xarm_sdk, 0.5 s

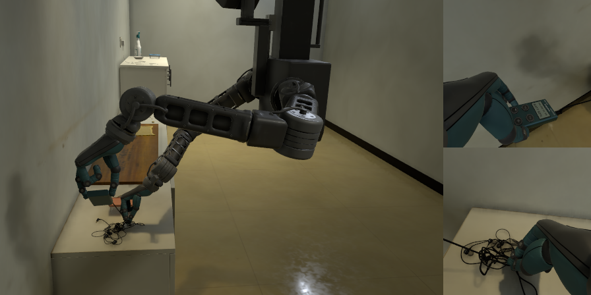R 563 38 39, 13 35 -93, 93 -36 0, 0, tips 14 44 124, 24 46 124, 6 48 124, -10 43 56. L 585 536 356, -7 2 -100, -100 -1 7, 25, tips 15 -20 124, 14 -75 125, 6 -45 63, -10 -43 55. Base. Camera 452 1412 715, -15 -95 -28, -99 15 4
right.set_servo_cartesian([562.9, 37.8, 38.9, -179.7, -22.1, 69.0])
right.set_gripper_position(0)
right.move_thumb(14.3, 44.0, 124.1)
right.move_index(23.9, 46.4, 124.4)
right.move_middle(5.7, 47.9, 123.9)
right.move_ring(-9.9, 42.6, 55.6)
left.set_servo_cartesian([585.1, 536.0, 355.9, 176.0, 1.3, -89.6])
left.set_gripper_position(217)
left.move_thumb(15.2, -20.3, 124.1)
left.move_index(14.1, -74.8, 125.2)
left.move_middle(6.3, -44.8, 63.0)
left.move_ring(-9.9, -42.9, 55.2)
base.move(0.0, 0.0, 0.0)

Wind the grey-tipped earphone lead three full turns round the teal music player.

right.set_servo_cartesian([563.1, 37.9, 38.9, -179.8, -22.1, 69.0])
right.move_thumb(20.7, 83.0, 99.4)
right.move_index(16.4, 28.0, 114.0)
right.move_middle(4.1, 30.3, 113.0)
right.move_ring(-9.8, 42.1, 55.7)
left.set_servo_cartesian([585.2, 544.0, 361.9, 176.0, 1.1, -89.5])
left.set_gripper_position(86)
left.move_thumb(17.2, -54.3, 113.2)
left.move_index(19.1, -41.8, 114.2)
left.move_middle(6.3, -44.9, 63.1)
left.move_ring(-9.9, -42.1, 55.8)
base.move(0.0, 0.1, 0.0)
